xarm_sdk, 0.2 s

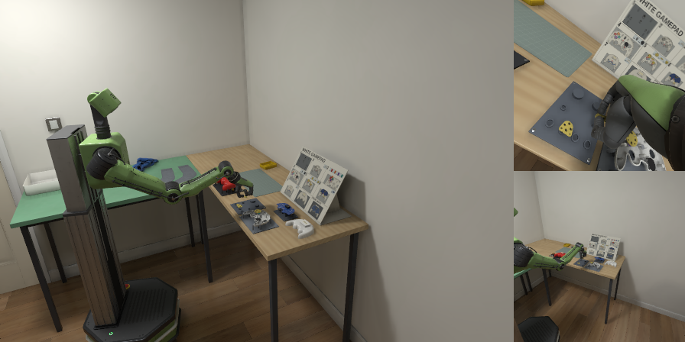R 697 -6 68, -2 3 -100, 95 32 -1, 0, tips 17 34 107, 19 55 108, 6 44 71, -10 40 63. Base. Camera 576 -1636 892, 11 92 -38, 99 -13 -4
arm.set_servo_cartesian([696.6, -6.1, 68.2, -179.7, -2.2, 108.5])
arm.set_gripper_position(2)
arm.move_thumb(17.3, 34.2, 106.8)
arm.move_index(18.6, 55.0, 108.3)
arm.move_middle(6.4, 43.7, 70.6)
arm.move_ring(-9.8, 40.2, 63.0)
base.move(0.0, 0.0, 0.0)

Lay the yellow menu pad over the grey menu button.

arm.set_servo_cartesian([697.1, -6.3, 67.9, -179.7, -2.2, 108.5])
arm.set_gripper_position(0)
arm.move_thumb(17.5, 37.0, 106.0)
arm.move_index(18.6, 53.1, 107.5)
arm.move_middle(6.3, 43.5, 71.1)
arm.move_ring(-9.9, 40.2, 63.8)
base.move(15.8, -0.3, -2.3)
